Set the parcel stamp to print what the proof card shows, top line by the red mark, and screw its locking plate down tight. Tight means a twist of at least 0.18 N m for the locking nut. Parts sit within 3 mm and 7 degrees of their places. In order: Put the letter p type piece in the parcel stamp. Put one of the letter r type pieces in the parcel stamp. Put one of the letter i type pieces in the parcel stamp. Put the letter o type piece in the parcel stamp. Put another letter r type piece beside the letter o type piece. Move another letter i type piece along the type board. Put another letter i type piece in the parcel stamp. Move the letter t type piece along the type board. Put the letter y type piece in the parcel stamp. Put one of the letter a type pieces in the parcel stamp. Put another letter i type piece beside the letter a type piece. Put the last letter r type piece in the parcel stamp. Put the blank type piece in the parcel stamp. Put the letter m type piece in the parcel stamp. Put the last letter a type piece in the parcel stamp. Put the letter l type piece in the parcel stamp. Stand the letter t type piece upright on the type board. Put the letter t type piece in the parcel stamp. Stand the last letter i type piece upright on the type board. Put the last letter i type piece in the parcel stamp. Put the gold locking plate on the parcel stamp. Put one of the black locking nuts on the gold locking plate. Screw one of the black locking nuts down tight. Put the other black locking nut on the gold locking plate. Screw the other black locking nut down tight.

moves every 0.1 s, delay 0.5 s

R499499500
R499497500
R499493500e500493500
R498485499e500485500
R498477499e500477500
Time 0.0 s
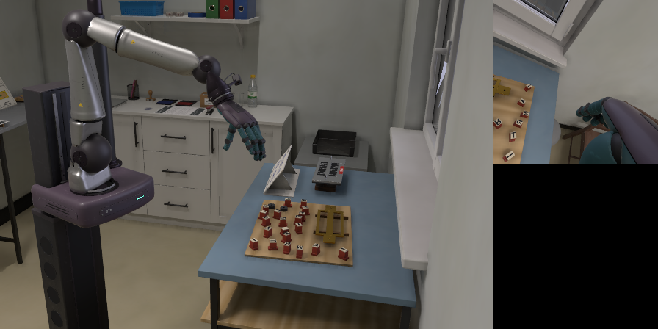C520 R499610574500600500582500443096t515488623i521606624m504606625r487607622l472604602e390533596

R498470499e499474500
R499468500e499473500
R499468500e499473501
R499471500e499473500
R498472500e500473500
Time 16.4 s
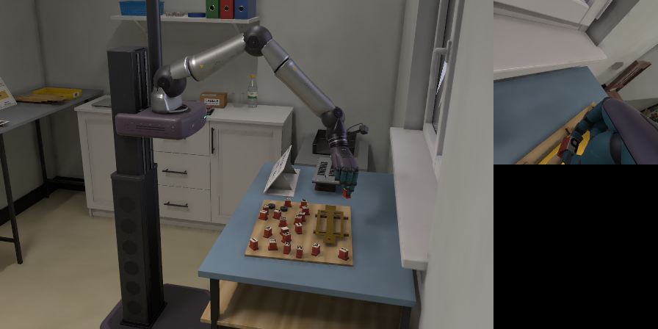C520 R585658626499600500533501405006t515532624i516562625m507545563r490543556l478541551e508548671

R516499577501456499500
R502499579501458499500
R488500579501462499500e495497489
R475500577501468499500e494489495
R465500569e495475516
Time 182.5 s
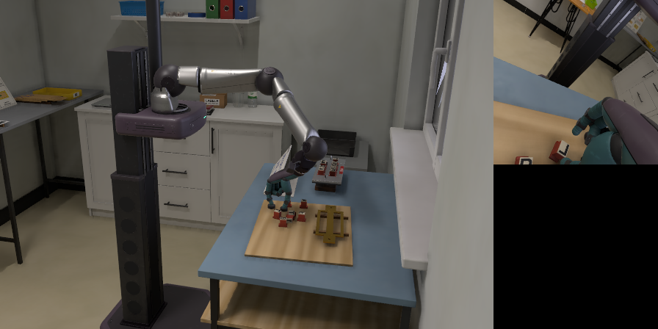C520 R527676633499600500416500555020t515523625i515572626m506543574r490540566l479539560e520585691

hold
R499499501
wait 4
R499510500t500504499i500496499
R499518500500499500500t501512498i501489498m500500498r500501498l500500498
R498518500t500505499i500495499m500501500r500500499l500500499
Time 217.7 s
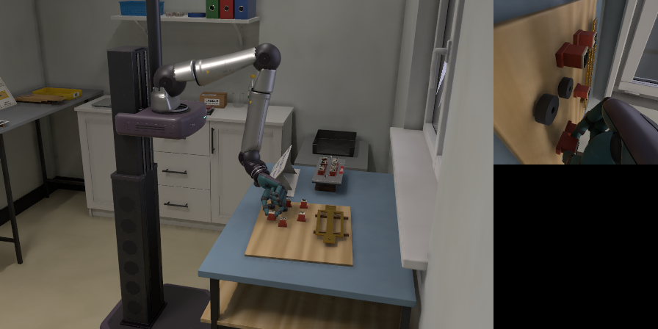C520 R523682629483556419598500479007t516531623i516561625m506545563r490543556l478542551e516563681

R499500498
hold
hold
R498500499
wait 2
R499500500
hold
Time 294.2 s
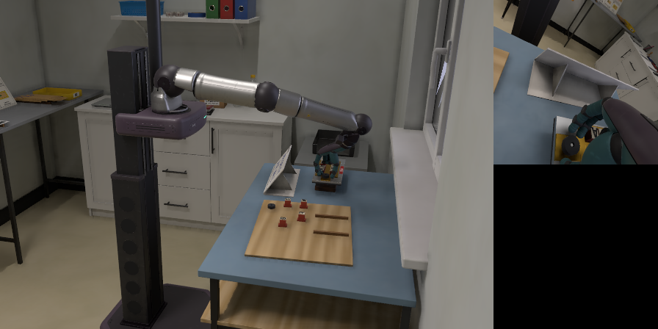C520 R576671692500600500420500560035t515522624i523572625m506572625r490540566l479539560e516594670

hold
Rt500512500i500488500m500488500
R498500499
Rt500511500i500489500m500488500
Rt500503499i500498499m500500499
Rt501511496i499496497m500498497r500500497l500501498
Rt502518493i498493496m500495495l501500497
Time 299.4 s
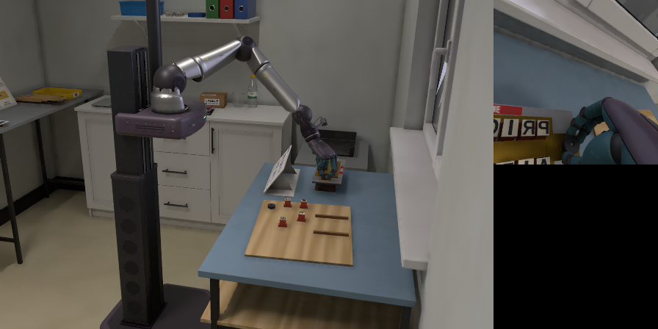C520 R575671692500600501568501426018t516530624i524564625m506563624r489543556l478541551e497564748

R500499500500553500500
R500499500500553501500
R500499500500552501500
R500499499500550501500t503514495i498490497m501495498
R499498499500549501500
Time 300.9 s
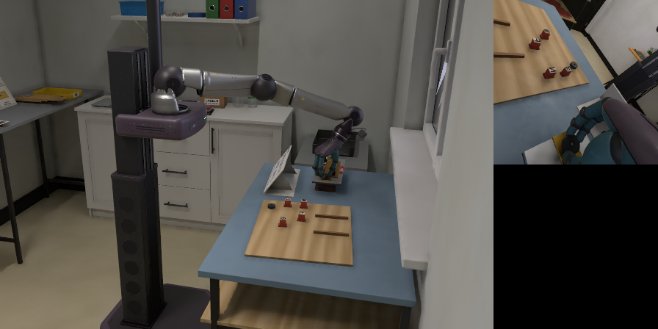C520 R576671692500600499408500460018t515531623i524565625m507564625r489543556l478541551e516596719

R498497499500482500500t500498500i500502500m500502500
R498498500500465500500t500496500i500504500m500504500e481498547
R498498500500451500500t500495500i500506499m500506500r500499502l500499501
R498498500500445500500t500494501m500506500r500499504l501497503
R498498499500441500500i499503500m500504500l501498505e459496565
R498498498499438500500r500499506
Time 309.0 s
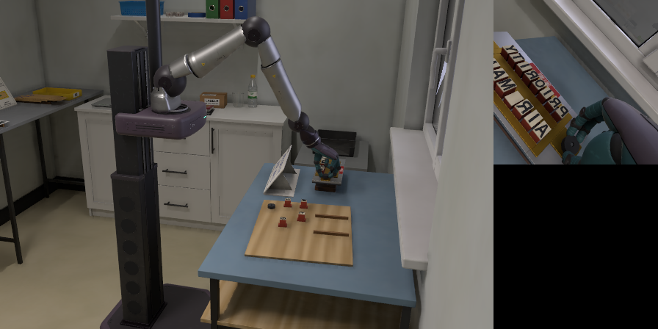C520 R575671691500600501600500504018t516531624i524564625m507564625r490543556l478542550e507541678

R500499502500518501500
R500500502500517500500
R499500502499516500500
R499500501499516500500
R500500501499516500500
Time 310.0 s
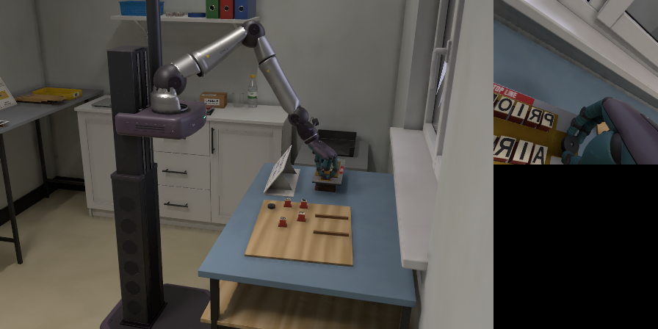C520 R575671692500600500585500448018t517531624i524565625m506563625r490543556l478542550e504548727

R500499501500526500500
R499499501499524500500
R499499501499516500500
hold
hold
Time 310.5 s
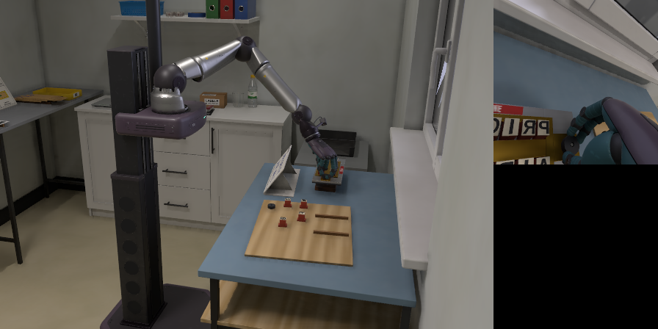C520 R575671692500600501567500425018t515530624i524564625m506563625r490543556l478542550e495568752

hold
hold
R499499500t502508498i499496499m500496499
R499498500500498500500t500499500i500499500m500499500
R499498500500488500500t500498500i500502500m500502500
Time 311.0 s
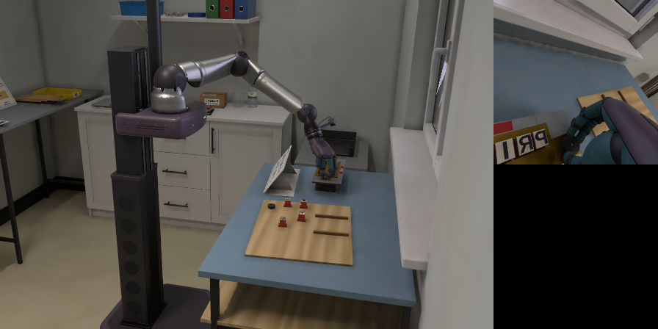C520 R575671692500600500549500413018t514531624i524564625m506564625r490543556l478542550e492580758

R499499499501477500500t500496500i500504500m500504500
R499499499501473500500t501494500i500507500m500508499r500499502l500499501
R499499498500474500500t501494500i500507500m501507499r500498504l501498505
R498499498500477500500i500503500m501504499r500499503l500499504
R498499499500479500500m501501500r500499506l501498504
R498498499500481500500m500499500l500499504
R499498500500482499500t500499501r500499505l501499504
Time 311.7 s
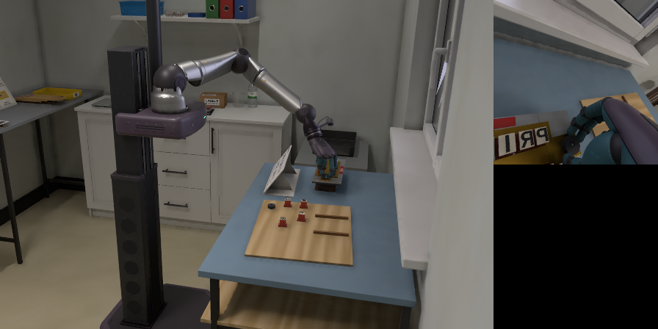C520 R575671692500600500559500419023t514528624i524567625m505567626r490543556l478542550e493574756

R500498500500488499500r500500502
R500498500r500500502l500500502
Rl500500501
hold
hold
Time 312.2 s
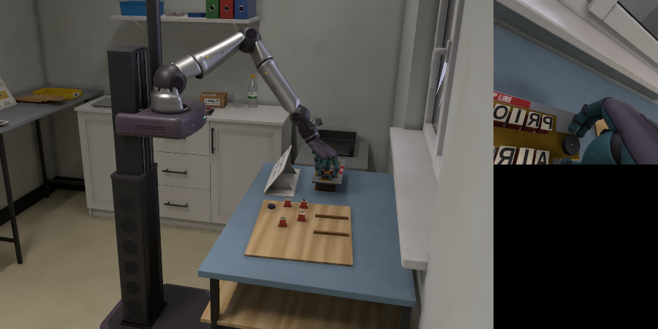C520 R575671692499600500584501446035t515523624i524572625m506572625r490541563l478539557e503550731

hold
hold
Rt500507500i500495501m500495501
R498500499t500513500i500489501m500489501
R498500498500499500500i500488500m500488500
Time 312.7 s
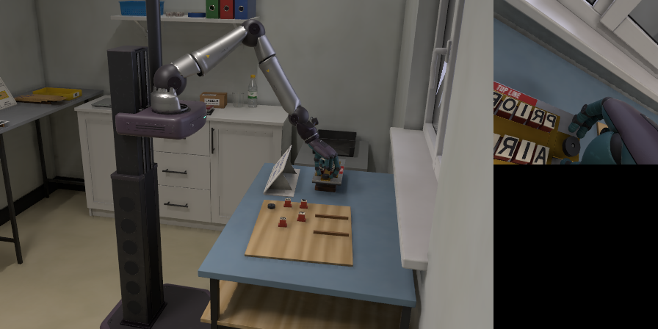C520 R575671692500600500588500453035t515522625i524572625m506572625r490541566l479539559e504547726

Rt501505499i500497499m500497499
Rt502514495i499495497m500495496r500500498l500500498
R498500499500501500500t503525490i498491496m499490494r500500497l501500497
R499500499500506500500t503530487i497486495m499486493
R499500499500510500500t503528488r500500497l501501497
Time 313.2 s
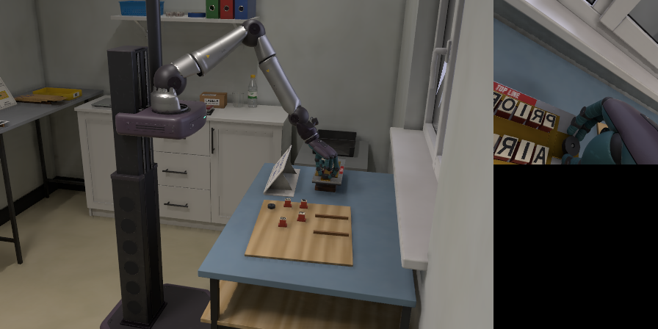C520 R575671692500600500588500453021t515529625i524565626m506566626r490541566l479539559e504547726

R500499498500514500500t503531487i497484495m500485494r500500497
R500499498500515500500l500500498
R499499498500516499500r500500497l500500498e481543553
R499499499500517499500l500500498
R499499499500519499500
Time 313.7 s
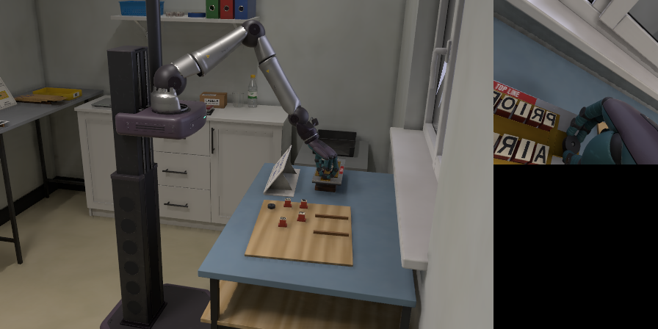C520 R575671692500600500586500449017t515532624i524564625m506564624r490541563l479539556e503549730

R499499499500522500500t504531486r499501498l500501498
R499499499500528500500
R499499499499534500500
R499499499499542500500t506531486r500501499l500501499
R499499498499547500500
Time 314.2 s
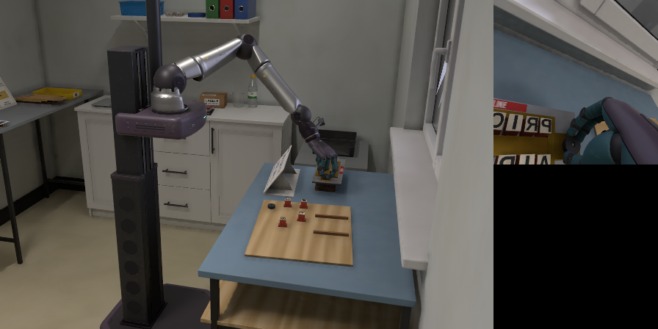C520 R575671692500600500572500430017t514532624i524564625m506564625r491540559l479540553e496566750

R498499498500547500500
R498499498500544500500t509531487m499483493r500501499
R497499498500541501500e522516474
R497499499500538501500t512531486
R498499499500537500500
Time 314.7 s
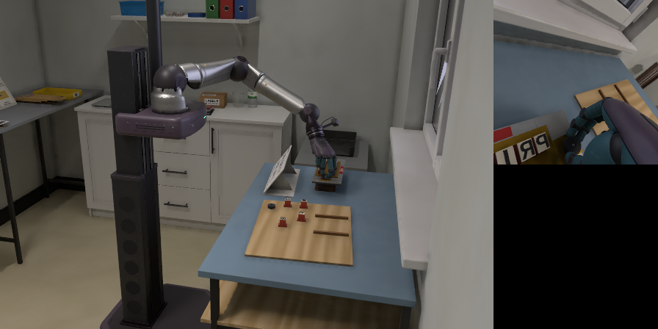C520 R576671692500600500535500406017t511532624i524563625m507565625r490542557l478541551e491585758

R499499499501536500500t515531486
R499499499501537500500
R499498499501535500500
R498498499501525500500t517531486i497485494
R498499499501511500500
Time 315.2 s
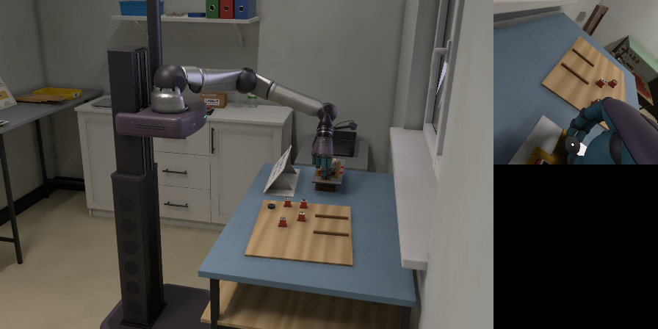C520 R575671692500600499474499403016t508532623i524563625m507564625r490543556l478541551e498595750

R498499500501494500500t517532486m499484492e496502506
R498499500501481500500
R498498500501481500500t518532485i496484494
R499498499
hold
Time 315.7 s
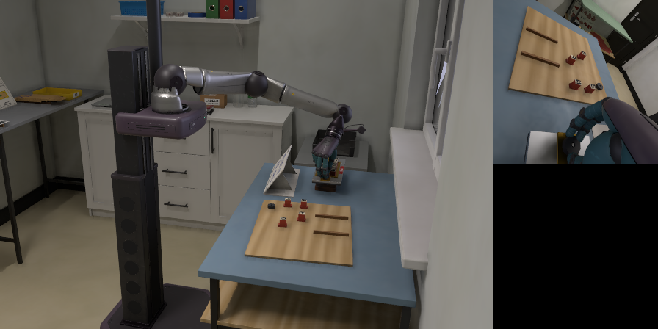C520 R576671692500600499434499425016t508532623i525563625m507564625r490543556l478541551e508596736

hold
hold
Rt509525490i497487495m499489495
Rt503509498i499495499m500496499
R499498499t500499500i500501500m500501500
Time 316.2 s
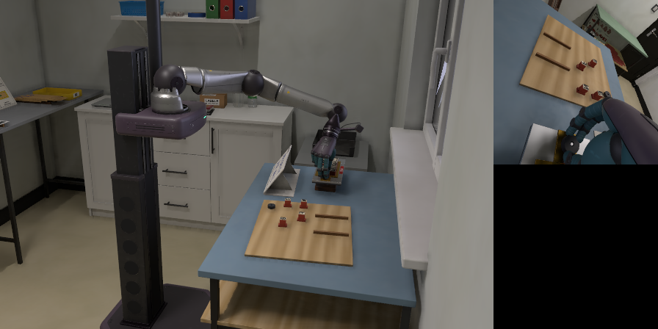C520 R575671692500600500449500414017t515532624i525564625m507564625r490543556l478541551e505595741

Rt500497500i500503500m500503500
R499498499t501495500i500505500m500505500
Rt501491500i499509500m500509500r500500503l500500503
Ri499505500m500506500r500499504l500499503
Rt500496500i499502500m500502500r500498507l501498506
Rl500499504
Rr500501503l500500503
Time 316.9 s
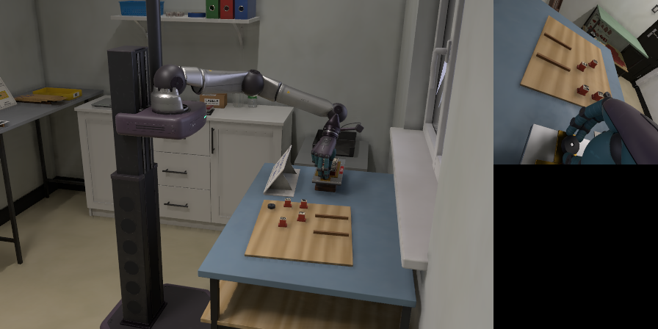C520 R575671692500600500449500414023t514528624i525567625m507566625r490543556l478541551e505595741

Rt500513500i500489500m500489500r500500503l500499503
Rt500512500i500488500m500488500r500499503
R498500499t500512500i500488500m500489500l501499502
Rt501506498i499497498m499497498r500499500l501500500
Rt502518493i498493496m499493495r500500497l501501498
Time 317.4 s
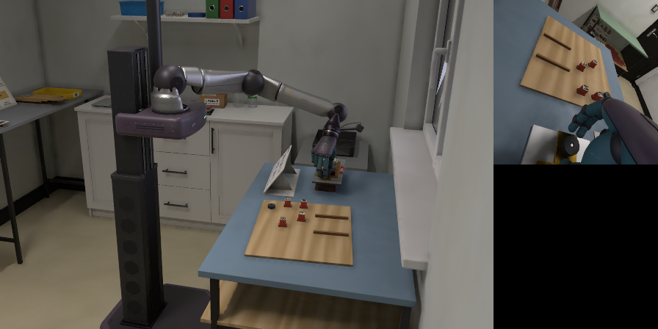C520 R576671692500600500449500414036t515521624i524572625m507572625r490541563l478540557e505595741

Rt503529487i497488494m499488493
Ri498486495r500500497l501500497
Rt504528489i498485496m500486495r500500497l500500498
R498499499l500500498
Ri497485495m499486494r500500497l500500498
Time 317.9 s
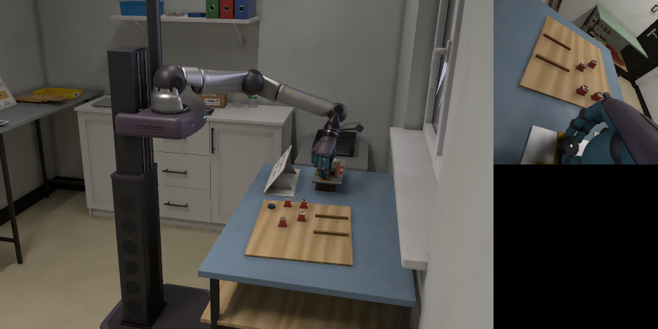C520 R575671692500600500449500414020t515529625i524564626m506564626r490540566l479539559e505595741

R499500500500505500500r500500497l500501498
R499500500500513500500
R498500500500521500500m500487494r500501497l500501498
R498499500500525500500
R498499500501526500500
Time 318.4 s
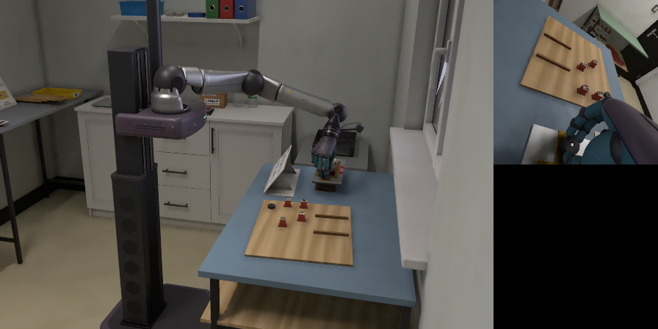C520 R575671692500600500449500414018t515531624i525563625m507564625r490540561l479540555e505595742

R498499500501527500500t508528489r499501499l500501498
R498499499501522500500
R499499499500514500500
R499499499500500500500t511528489r500502499
R498499499500485499500e491502521
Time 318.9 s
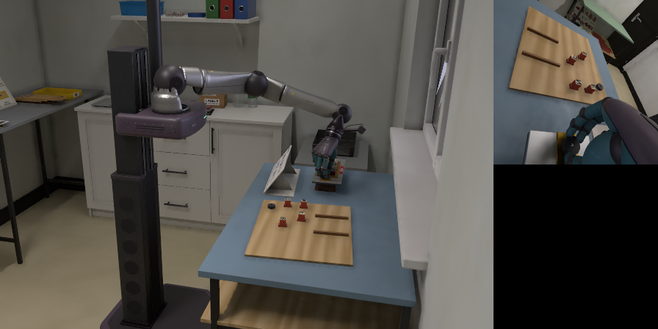C520 R576671692500600499433499425018t512531624i525563625m506564625r490541557l479541553e509596735

R498499499500479499500
Rt512528489i496485495
R499499499500493500500
hold
hold
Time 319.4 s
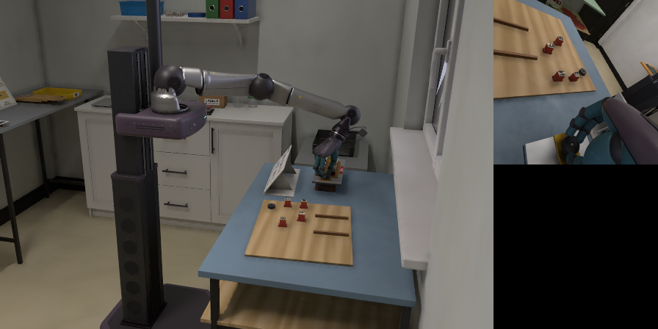C520 R576671692499600500418499443017t510532623i525563625m506563625r490542556l478542551e513596727

R499499498
Rt507521492i498487495m500491496
Rt502507498i499495499m500497499
R499498498500498500500t500499500i500501500m500501500
R499498498500486500500t500497500i500504500m500503500
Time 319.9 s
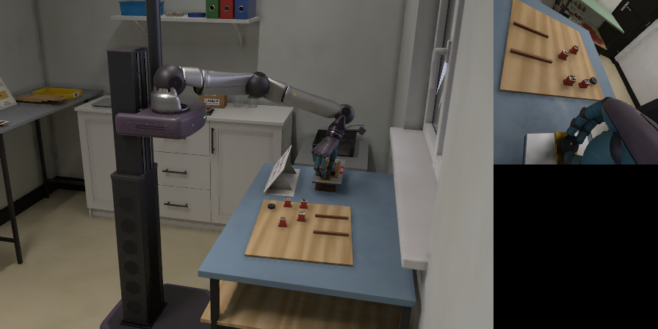C520 R575671692500600500429500430017t513531624i524565625m505562624r490543556l478542551e510596733

R499498499500474500500t501496500i500506500m500505500
R499498500500476500500t502492500i500508500m501509500r500498504l500499504
Rt503492500i500504500r500499504l500499503
R498499499500495500500t502496501m501504501r500498507l501498506
Rr500500504l500500503
Rr500500503l500500503
Rt500501500m500499500r500500502l500500502
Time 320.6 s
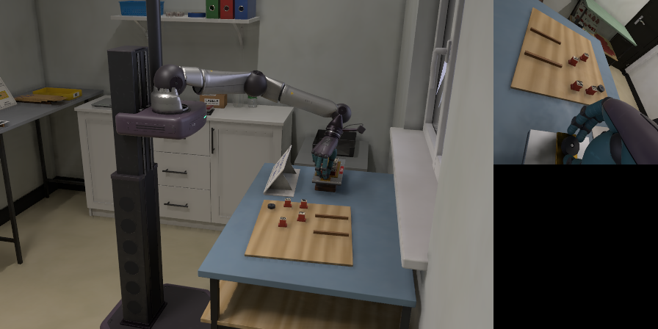C520 R575671692500600500442500418026t513527624i524569625m505567625r490543556l478542551e508595737

Rt500499500i500501500m500501500r500500502
R499498499
Rr500500502l501500501
R499497499r500499501
R499494500r500499501
R499489500l500499501
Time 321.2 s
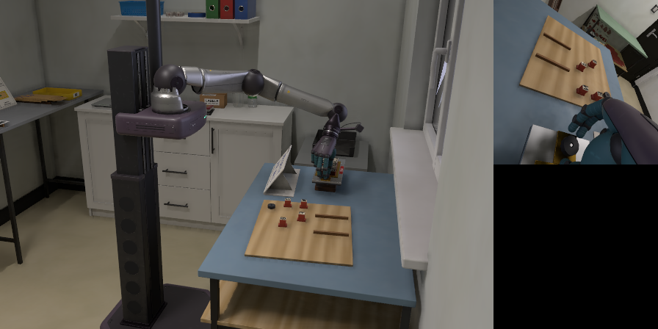C520 R575671692500600500449500414036t515522625i524572625m506572625r490541564l478540558e505595741

R499483500e498495503
R499479499
R499478499
R499481499
R498487499
hold
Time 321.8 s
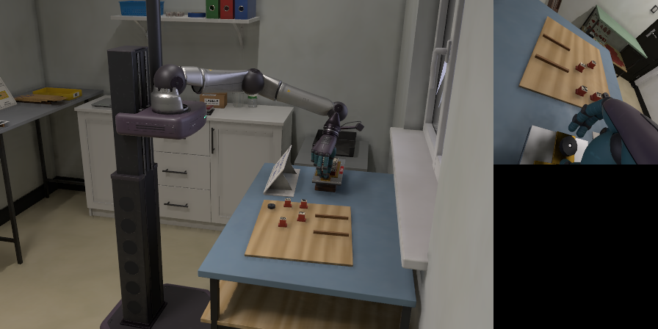C520 R575668692500600500449500414038t515520625i524573625m506573626r490540566l479539559e505593742

hold
hold
hold
B500502500
B500508500
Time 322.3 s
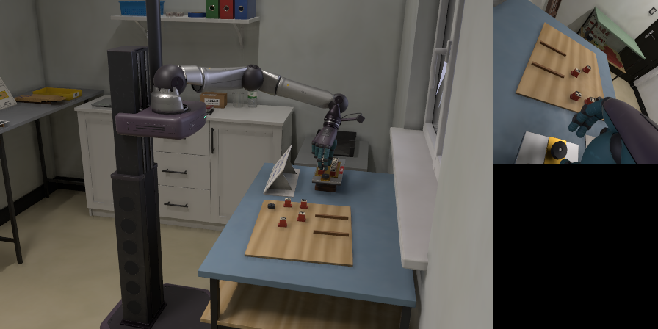C520 R575661692500600500449500414038t515520625i524573625m506573626r490540566l479539560e504590743

R499499500 B500518500
B501528500
B501537500
B501544500
B501551501
B501556501
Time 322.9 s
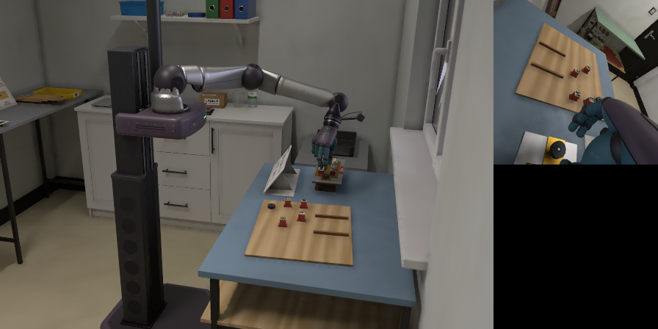C520 R576661694500600500449500414038t515520625i524573625m506573626r490540566l479539560e505590747

B501560500
B501562500
B501563500
B501562501
B501560501
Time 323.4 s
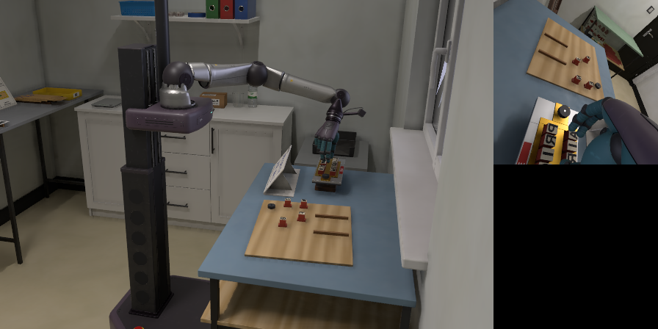C520 R582661716500600500449500414038t515520625i524573625m506573626r490540566l479539560e512590770

B501557500
B501553500
B501546500
B501538500
B501530500
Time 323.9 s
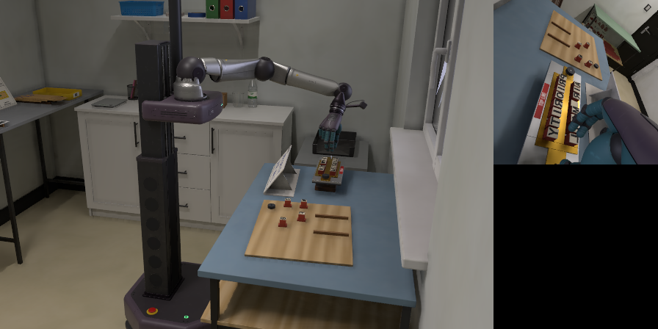C520 R590661749500600500449500414038t515520625i524573625m506573626r490540566l479539560e520590803

B501522500
B500512500
hold
hold
hold
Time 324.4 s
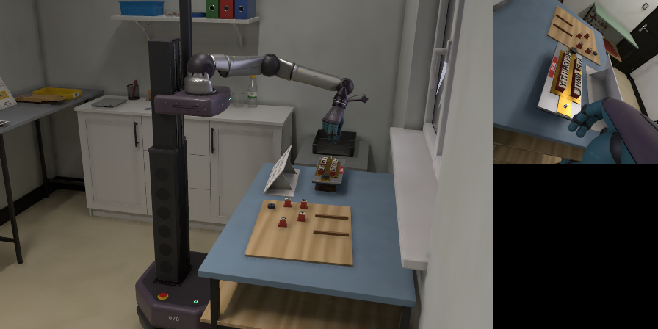C520 R597661773500600500449500414038t515520625i524573625m506573626r490540566l479539560e526590825

hold
hold
hold
hold
hold
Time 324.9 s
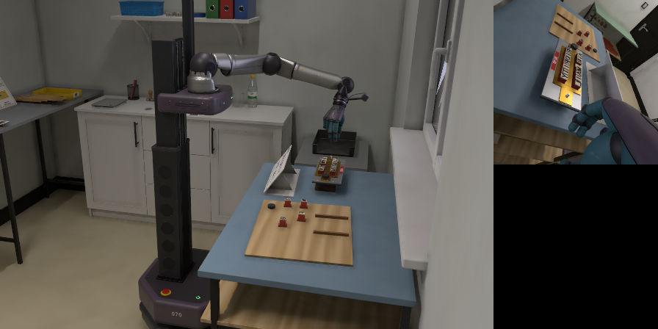C520 R598660777500600500449500414038t515520625i524573625m506573626r490540566l479539560e527590828

R496491494500498500500
R492484486500495500500
R484479469500489499500
R475480451500483499500e487485518
R468485436500477500500
R464491428500474500500
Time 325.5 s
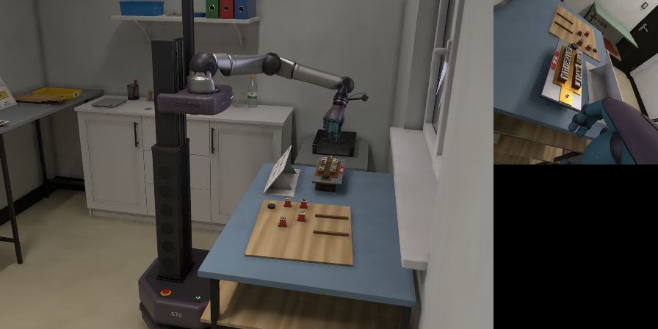C520 R598661777500600500449500414038t515520625i524573625m506573626r490540566l479539560e526590828

R462496425500472500500e498480501
R460499425499472500500e504475492
R460499425499472500500
R459499425499472499500
R460499427499472499500
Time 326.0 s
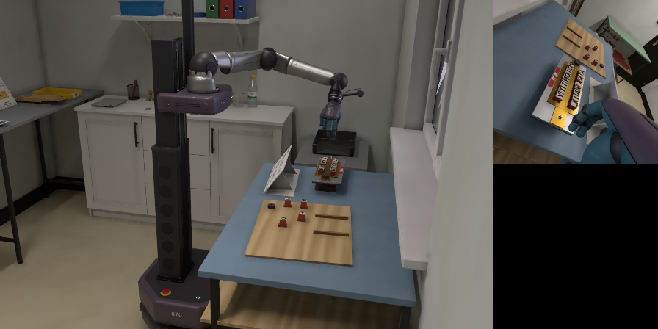C520 R590654760500600501469501405038t515520625i524573625m506573626r490540566l479539560e522582834

R461500431499473499500
R466500442498477499500
R471499452498481499500
R476498462499484500500
R480497467499486500500e463445386
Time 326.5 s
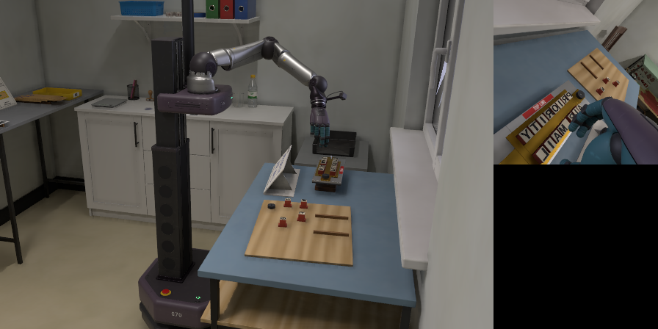C520 R574653729500600502510502401038t515520625i524573625m506573626r490540566l479539560e527563822

R481496468499486499500e456461392
R481496467499486499500e451473401
R479496465500484499500
R477498462501483499500
R474499458501482499500
